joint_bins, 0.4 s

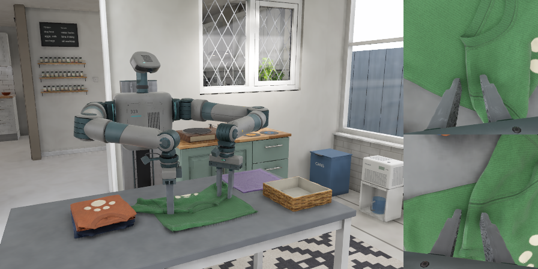R joints 91 9 -97 68 -85 84 -18, 695 0 26, -4 0 -100, -97 23 4, 34. L joints 87 42 -91 96 90 -87 11, 633 240 27, -3 -3 -100, -68 -73 4, 34. Torso joints 582. Base. Camera 1800 -228 517, -94 30 -19, 31 95 -1

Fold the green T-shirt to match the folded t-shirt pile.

128 128 128 128 128 128 128 68 127 128 128 127 127 129 128 68 128 128 128 128
